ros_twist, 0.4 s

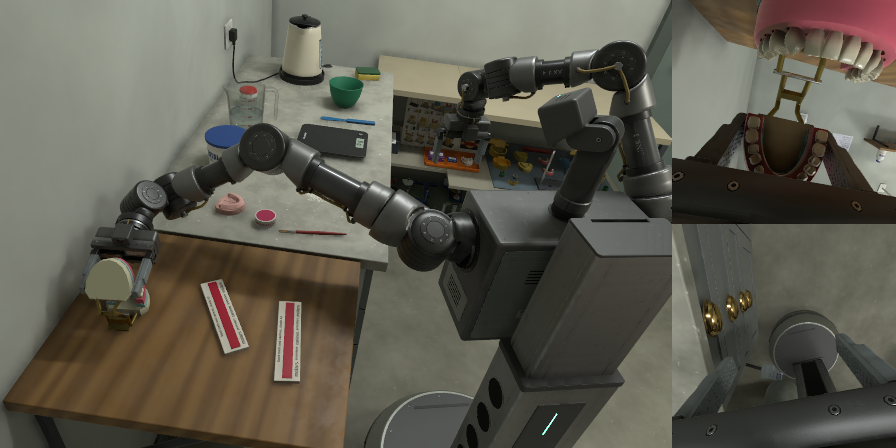R 453 60 120, 0 0 -100, 0 -100 0, 110. L 6 851 104, -97 13 -18, -13 -99 0, 79. Base. Camera -655 600 774, 77 -16 -61, -13 -99 10

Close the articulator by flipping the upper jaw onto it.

right_twist: {linear: {x: 0.000, y: 0.000, z: 0.000}, angular: {x: 0.00, y: 0.00, z: 0.00}}
right_gripper: {position: 0.110}
left_twist: {linear: {x: 0.038, y: -0.005, z: -0.006}, angular: {x: -0.02, y: -0.24, z: -0.02}}
left_gripper: {position: 0.077}
cmd_vel: {linear: {x: 0.000, y: 0.000}, angular: {z: 0.000}}
